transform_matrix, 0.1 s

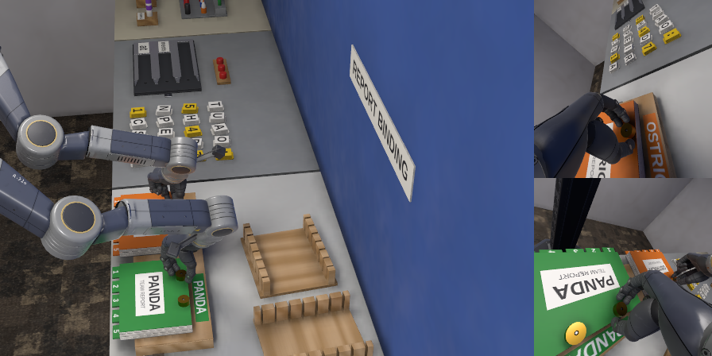R 509 -107 932, 0 0 -100, -65 76 0, 29, tips 15 25 124, 24 69 126, 7 69 126, -10 40 66, -22 39 60. L 507 156 931, 0 0 -100, 35 -94 0, 28, tips 15 -25 124, 24 -69 125, 6 -69 125, -10 -40 66, -22 -39 60. Base. Camera 520 -1451 2135, 11 81 -58, 99 -14 0
right matrix: -0.760 -0.650 0.002 0.509 -0.650 0.760 -0.001 -0.107 -0.001 -0.002 -1.000 0.932; gripper: 0.029; thumb: 0.015 0.025 0.124; index: 0.024 0.069 0.126; middle: 0.007 0.069 0.126; ring: -0.010 0.040 0.066; little: -0.022 0.039 0.060
left matrix: 0.938 0.346 0.000 0.507 0.346 -0.938 0.000 0.156 0.000 0.000 -1.000 0.931; gripper: 0.028; thumb: 0.015 -0.025 0.124; index: 0.024 -0.069 0.125; middle: 0.006 -0.069 0.125; ring: -0.010 -0.040 0.066; little: -0.022 -0.039 0.060
base: 0.000 0.000 0.000

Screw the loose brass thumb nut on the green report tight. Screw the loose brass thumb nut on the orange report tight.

right matrix: -0.761 -0.649 0.001 0.510 -0.649 0.761 -0.004 -0.106 0.001 -0.004 -1.000 0.931; ring: -0.010 0.040 0.065; little: -0.021 0.039 0.060
left matrix: 0.939 0.345 -0.002 0.508 0.345 -0.939 -0.003 0.156 -0.003 0.002 -1.000 0.930; little: -0.021 -0.039 0.059
